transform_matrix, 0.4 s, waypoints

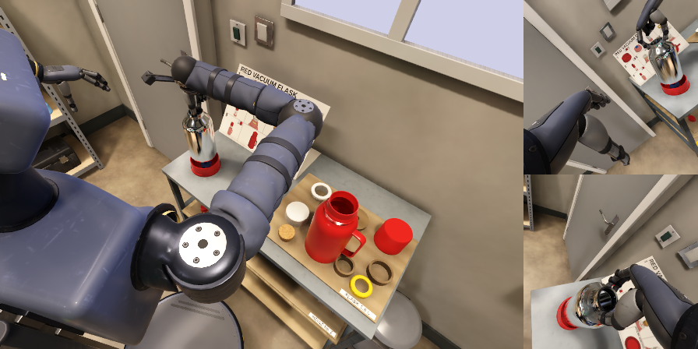R 583 29 270, 0 0 -100, 95 31 0, 44, tips 15 14 124, 24 73 125, 6 72 125, -10 43 56, -22 42 51. L 530 362 291, 21 -15 -97, -79 55 -26, 96, tips 15 12 123, 21 -106 124, 4 -106 125, -13 -107 122, -28 -104 102. Camera -62 -322 817, 62 12 -78, 23 -97 3
right matrix: -0.310 0.951 -0.001 0.583 0.951 0.310 0.004 0.029 0.004 0.000 -1.000 0.270; gripper: 0.044; thumb: 0.015 0.014 0.124; index: 0.024 0.073 0.125; middle: 0.006 0.072 0.125; ring: -0.010 0.043 0.056; little: -0.022 0.042 0.051
left matrix: -0.571 -0.793 0.212 0.530 -0.821 0.552 -0.147 0.362 -0.001 -0.258 -0.966 0.291; gripper: 0.096; thumb: 0.015 0.012 0.123; index: 0.021 -0.106 0.124; middle: 0.004 -0.106 0.125; ring: -0.013 -0.107 0.122; little: -0.028 -0.104 0.102

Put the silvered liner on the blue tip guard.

right matrix: -0.311 0.950 -0.001 0.581 0.950 0.311 0.004 0.027 0.004 0.000 -1.000 0.260; gripper: 0.029; thumb: 0.017 0.043 0.118; index: 0.022 0.057 0.121; middle: 0.005 0.057 0.120
left matrix: -0.571 -0.793 0.213 0.529 -0.821 0.552 -0.147 0.362 -0.001 -0.258 -0.966 0.291
